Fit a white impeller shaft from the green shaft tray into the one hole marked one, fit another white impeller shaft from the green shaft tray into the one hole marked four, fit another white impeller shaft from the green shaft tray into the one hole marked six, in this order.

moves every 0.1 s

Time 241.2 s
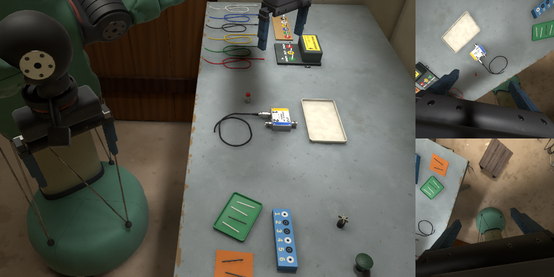C545 R451614344500600500418500442110e333579302 L548611442500600500418500442110e544595562

R498499500 L498498500500500500460
L498498498500500500460
L498498494501499501460
L496499483502497502460e506484479
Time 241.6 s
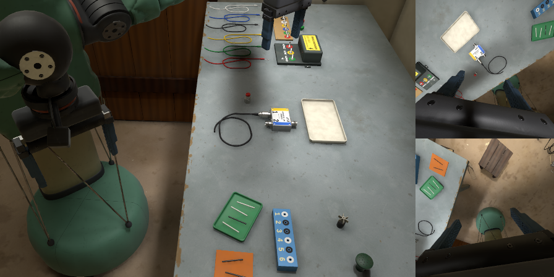C545 R451614344500600500418500442110e333579302 L548611440499600501419500441076e544593561

L494500470504496504460e509474466
L493504459505495507460e509465455
L493507454506493507463e507461451
L493510454506493507500e506465447
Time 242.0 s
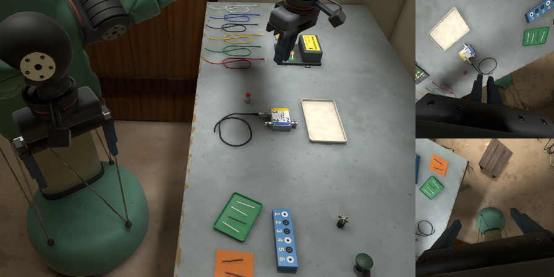C545 R451614344500600500418500442110e333579302 L546614422489599509425498434011e548579545

L493512454506493507500e506472446
L493515456505493507500e505478445
L494518457505493507500
R499498501 L494521458505493508500
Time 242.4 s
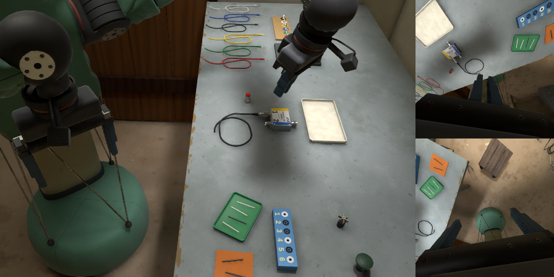C545 R451614344500600500418500442110e333578303 L544622402476596516433496426011e550569522

L495523460505493508500
L495525461506493507500e503498444
L494527462506493507500e502502444
L494529464505493507500e502508446
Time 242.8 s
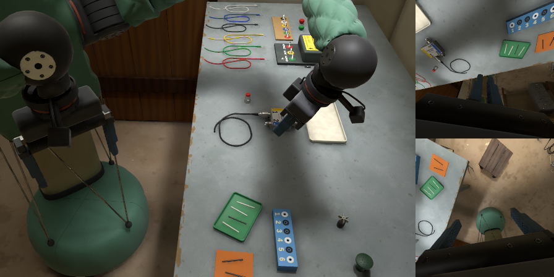C545 R451614344500600500418500442110e334578303 L542634384463590522442496419011e551568500

L495532466505493507500e502513448
L495534469506493507500e501517450
L494538471506493507500e501522451
L494537477505493507500e505533461
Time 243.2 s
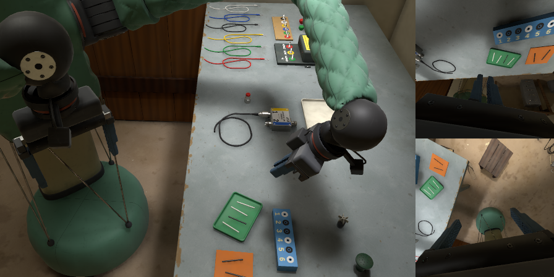C545 R451614344500600500418500442110e334578303 L540651370450583526451497413011e552574481

R498498501 L494537482505493507500e510549470
L495535488505494506500e509549476
L496527494504495505500e504532481
L495516498503496504500e501519485
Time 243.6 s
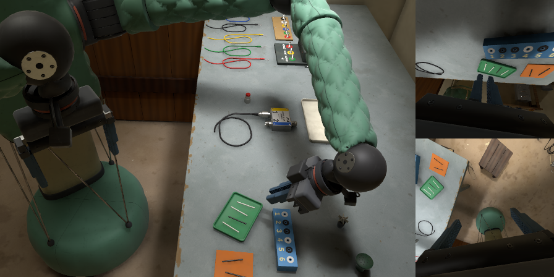C545 R451614344500600500418500442110e334578303 L539665365441576527459500409011e555590474

L496507500
hold
L499499500500500500500
hold
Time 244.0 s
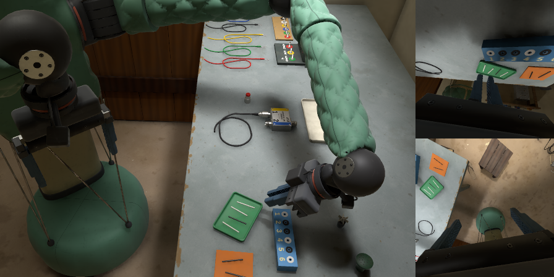C545 R451614344500600500418500442110e333578303 L538666365440575527459500409011e555592473

hold
L499498501
hold
hold
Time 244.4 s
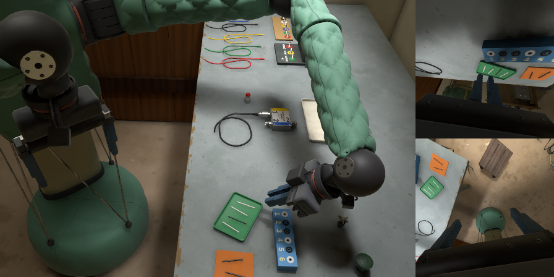C545 R451614344500600500418500442110e334578303 L538666365439575527459500409011e555592473

L497496501
hold
L498497501
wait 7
L499499500
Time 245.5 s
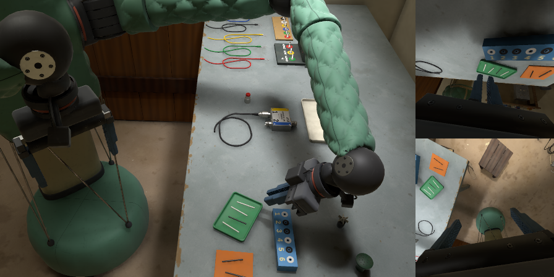C545 R451614344500600500418500442110e334578303 L538666366439575527459500409011e555592474

hold
hold
hold
L494500502
L490503504
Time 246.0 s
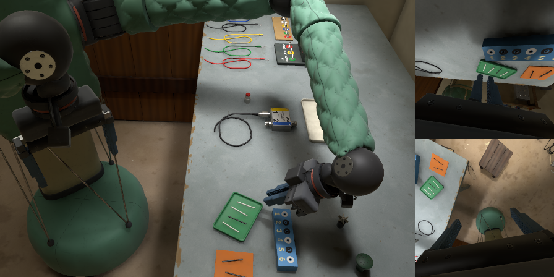C545 R451614344500600500418500442110e334578303 L538666366440575527459500409011e555592474

L486506505e502513498
L484510506e504521500
L485513506e503518497
L487514505e502514497
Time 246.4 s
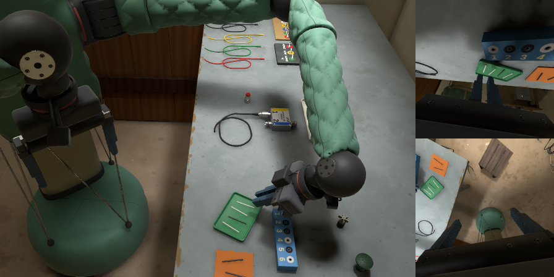C545 R451614344500600500418500442110e334578303 L531671368440575527459500409011e557597477

L488514504e501512495
L491514503500499500500e500510493
L495512502e499507490
L498507501e499506490
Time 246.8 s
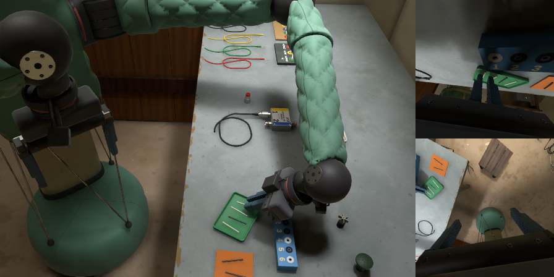C545 R451614344500600500418500442110e333578303 L528678369439575527460500408011e558600477

L498503500e499506491
Le499505491
hold
hold
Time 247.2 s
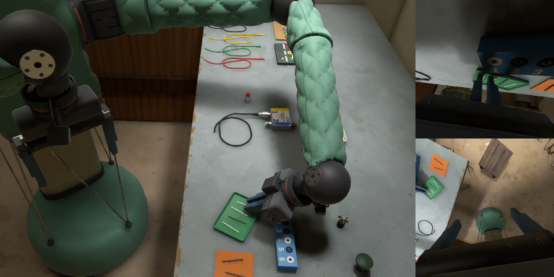C545 R451614344500600500418500442110e334578303 L528678369439575526460500408011e558600477

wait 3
L499499501
hold
hold
L498499500
hold
L498499500500500499497
hold
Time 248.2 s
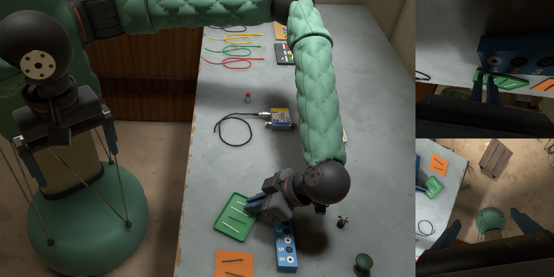C545 R451614344500600500418500442110e334578303 L528678369440575526460500408006e558600477

hold
L499499501500500500497
hold
hold
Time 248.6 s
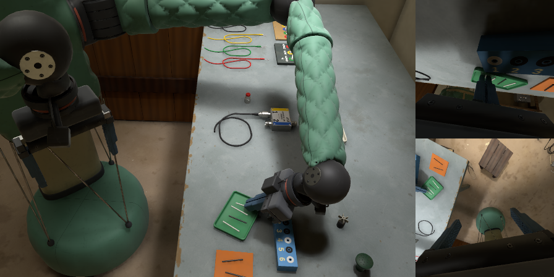C545 R451614344500600500418500442110e334578303 L528678369439575526460500408002e558600477

hold
L499500501498500496500
L498500501497500493500
L498500501498500494500
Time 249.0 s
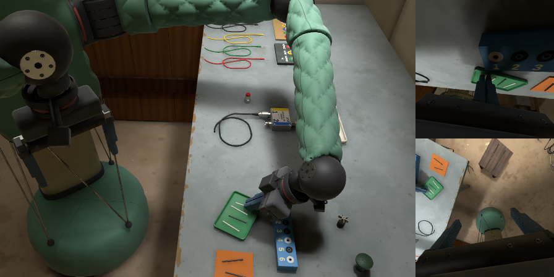C545 R451614344500600500418500442110e334578303 L528679369444579524460500408002e558599478

L499499500
hold
hold
L499495501499500497500
L499490501499499494500
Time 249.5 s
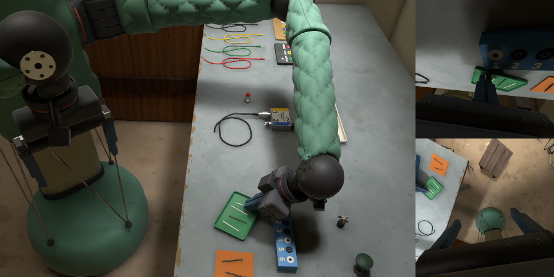C545 R451614344500600500418500442110e334578303 L528679369445580524460501408002e558598479

L499481501498497489500
L499473501497496485500
L500469501497495483500e494472502
L501471499498495482500
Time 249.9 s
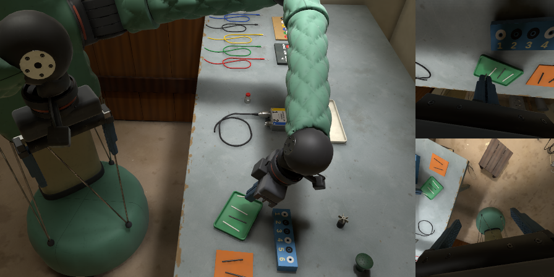C545 R451614345500600500418500442110e333578303 L528668370463591518467505406002e556587483

L503471498498496481500
L505471497497495481500
L506472497497495482500
L507475497498496482500e490475492
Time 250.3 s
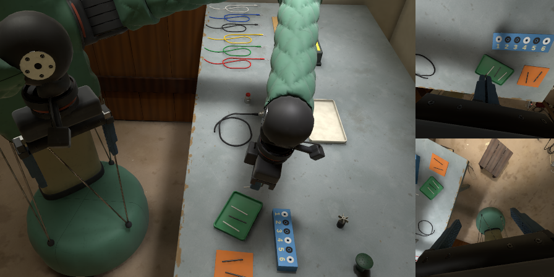C545 R451614344500600500418500442110e334578303 L530658369485598513475509404002e553575485

L510477495498495482500
L512480493497495482500
L515486492497496481500e496496487
L516492492497496482500e499503485
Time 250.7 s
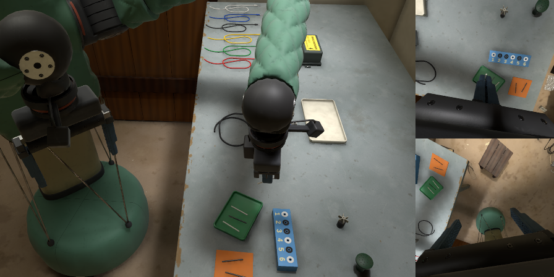C545 R450614344500600500418500442110e334578303 L536648365516598509486511402002e549567483

L516500492497495482500e497499482
L515504493497495482500e498504480
L513509494498495481500e501512480
L511513495498495481500e500511477
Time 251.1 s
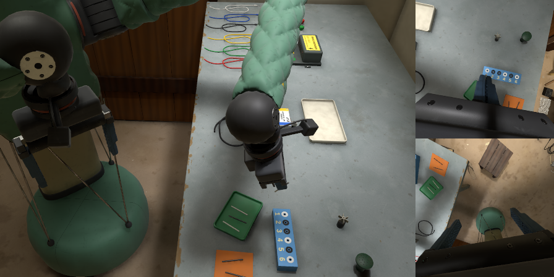C545 R451614344500600500418500442110e334578303 L544651362541591507496510401002e549569478

L508516497497496481500e499510476
L505518499497496481500e502519477
L503519499497495482500e501519474
L502518499497495482500
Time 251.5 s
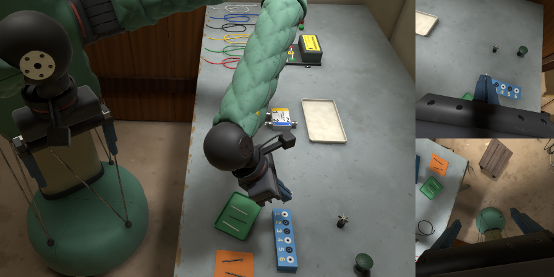C545 R451614344500600500418500442110e334578303 L547659361564577508506505400002e549574470

L500515500497496483500
L498511501498497485500
L497506501499497490500
L498502501499498495500
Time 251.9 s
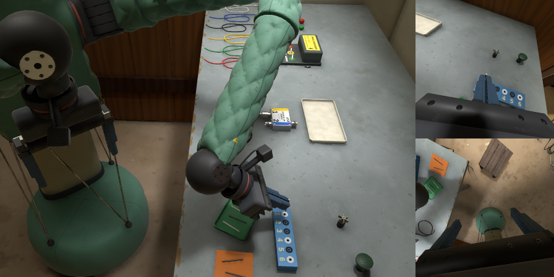C545 R451614344500600500418500442110e334578303 L547665361578562509511501401002e547575461

hold
L499499501500500499500
hold
hold
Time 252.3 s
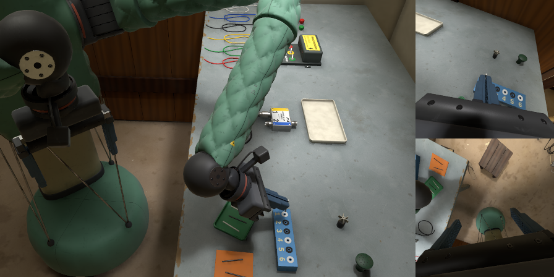C545 R451614344500600500418500442110e334578303 L547665361579560510512500401002e547575460

hold
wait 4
L500500501
L500503501
L499504501
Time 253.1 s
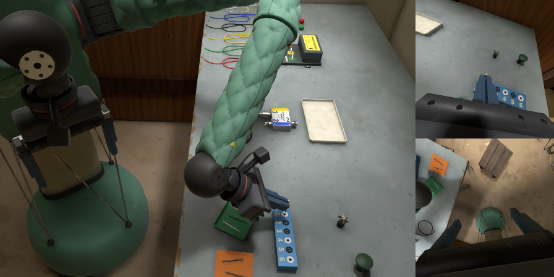C545 R451614344500600500418500442110e334578303 L547666361579560510512500401002e547576460

L499502501
L499501501
L499501500
L499501500
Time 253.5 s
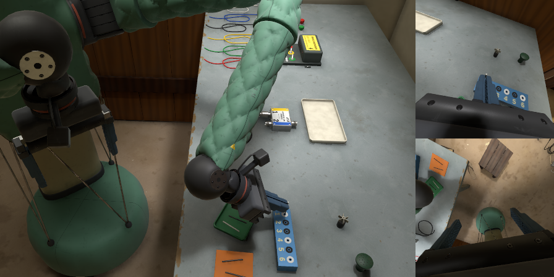C545 R451614344500600500418500442110e334578303 L547668361579560510512500401002e547576460

Le498502493
L499500501
L499500501
L499500501
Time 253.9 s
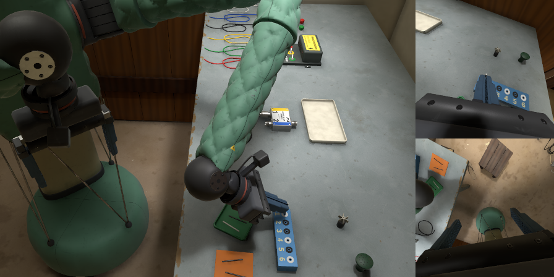C545 R451614344500600500418500442110e334578303 L547669361579560510512500401002e547576460

hold
L499499500
hold
hold
L499502501
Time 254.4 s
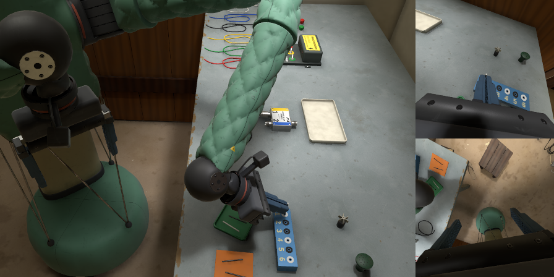C545 R451614344500600500418500442110e334578303 L547669361579560510512500401002e547576459

L499506501
L499507501
L499504500
L499501500
